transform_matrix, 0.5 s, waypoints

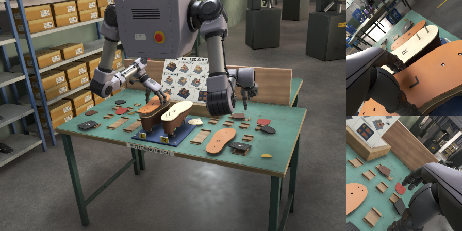R 306 -290 220, 16 0 -99, 97 18 16, 83, tips 15 -2 125, 25 96 126, 5 96 125, -11 40 66, -27 38 59. L 312 244 156, 6 -1 -100, -4 100 -1, 86, tips 15 5 125, 25 -94 125, 5 -97 126, -12 -43 55, -28 -40 51. Base. Camera -1195 -690 837, 80 44 -40, 45 -89 -7
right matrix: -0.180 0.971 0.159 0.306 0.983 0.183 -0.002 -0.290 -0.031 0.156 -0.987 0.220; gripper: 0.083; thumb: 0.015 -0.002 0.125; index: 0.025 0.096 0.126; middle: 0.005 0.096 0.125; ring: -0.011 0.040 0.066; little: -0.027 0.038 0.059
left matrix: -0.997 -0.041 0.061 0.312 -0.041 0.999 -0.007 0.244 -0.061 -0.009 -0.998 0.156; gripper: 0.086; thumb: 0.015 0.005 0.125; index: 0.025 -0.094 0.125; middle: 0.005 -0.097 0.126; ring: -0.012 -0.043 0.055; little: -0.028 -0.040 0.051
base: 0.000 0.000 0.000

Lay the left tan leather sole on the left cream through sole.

right matrix: -0.180 0.971 0.159 0.306 0.983 0.183 -0.002 -0.289 -0.031 0.156 -0.987 0.220; ring: -0.012 0.040 0.065
left matrix: -0.998 -0.042 0.049 0.313 -0.042 0.999 -0.004 0.244 -0.049 -0.006 -0.999 0.151; gripper: 0.071; thumb: 0.015 -0.008 0.127; index: 0.025 -0.087 0.126; middle: 0.004 -0.090 0.126; ring: -0.012 -0.042 0.056; little: -0.027 -0.040 0.051
